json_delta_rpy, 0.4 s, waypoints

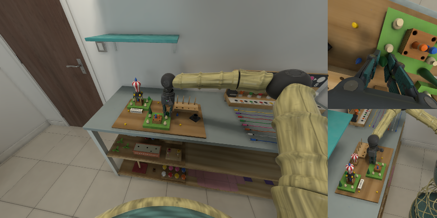R 720 -18 60, 0 0 -100, 13 99 0, 22. Camera 136 1 555, 78 1 -62, 1 -100 0

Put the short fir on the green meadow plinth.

{"arm": {"position": {"x": 0.0, "y": 0.0, "z": -2.0}, "grip": 0.00}}
